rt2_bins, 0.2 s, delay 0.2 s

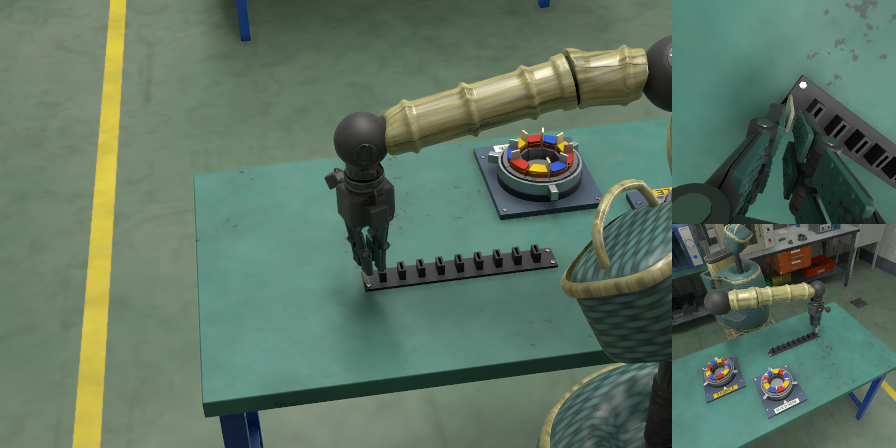R 688 -15 76, -1 0 -100, -12 -99 1, 11. Base. Camera -492 737 1234, 68 -40 -61, -54 -84 -6

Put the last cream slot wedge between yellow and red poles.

0 128 128 131 128 128 128 255 128 128 128
